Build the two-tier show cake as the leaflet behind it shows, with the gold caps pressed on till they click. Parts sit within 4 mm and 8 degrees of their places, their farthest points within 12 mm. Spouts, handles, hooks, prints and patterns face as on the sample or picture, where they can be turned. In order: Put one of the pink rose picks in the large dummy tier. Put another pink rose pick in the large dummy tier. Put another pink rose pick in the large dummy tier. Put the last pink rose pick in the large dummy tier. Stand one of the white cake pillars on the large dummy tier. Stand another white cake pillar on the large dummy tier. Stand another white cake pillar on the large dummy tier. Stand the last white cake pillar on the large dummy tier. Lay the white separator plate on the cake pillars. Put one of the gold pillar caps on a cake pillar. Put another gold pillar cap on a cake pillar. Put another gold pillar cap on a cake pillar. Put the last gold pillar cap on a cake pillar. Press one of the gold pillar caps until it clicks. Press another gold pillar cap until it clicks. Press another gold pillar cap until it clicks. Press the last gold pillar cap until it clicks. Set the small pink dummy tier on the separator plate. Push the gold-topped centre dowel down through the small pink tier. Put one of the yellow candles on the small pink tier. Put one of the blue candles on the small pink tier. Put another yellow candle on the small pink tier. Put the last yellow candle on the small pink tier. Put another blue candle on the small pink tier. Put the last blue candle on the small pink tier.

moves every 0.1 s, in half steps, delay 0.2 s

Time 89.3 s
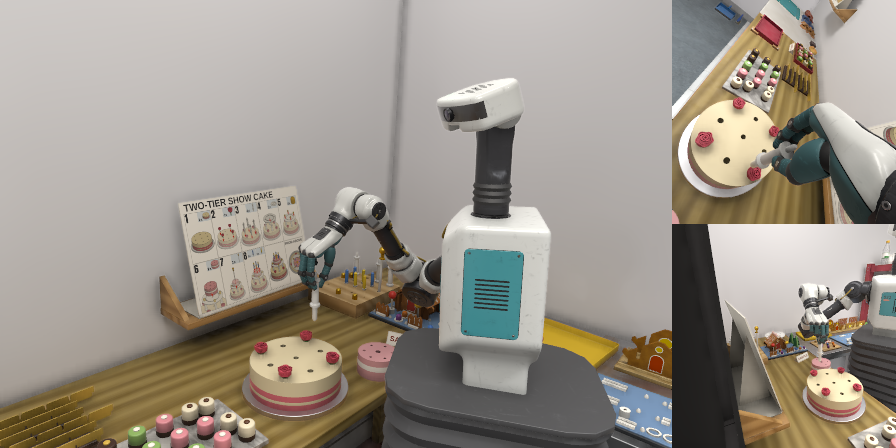C514 R493612538494600496424493436007t515535624i523557625m506558626r490543556l478542551e565621571

R509556464502464499500t500521492
R504548476502474499500
R499534487502484499500
R498520492
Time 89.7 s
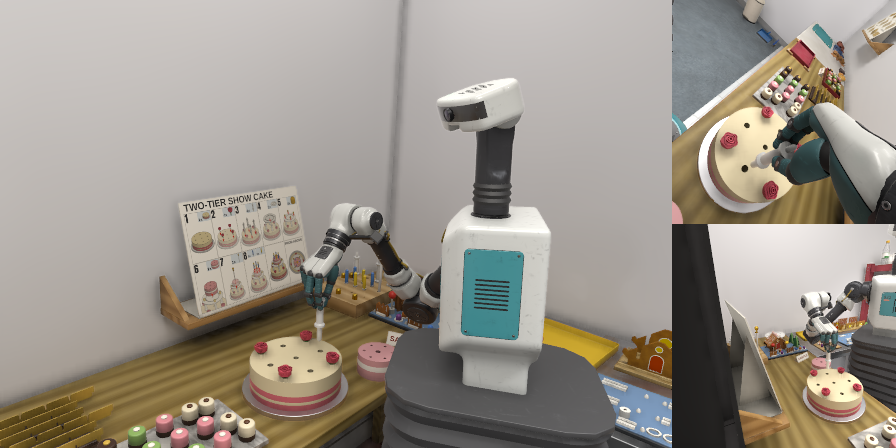C514 R496622531496600495444493417007t515535624i523557625m506558626r490543556l478542551e564632561

R496508493500498500500
hold
hold
R501506494
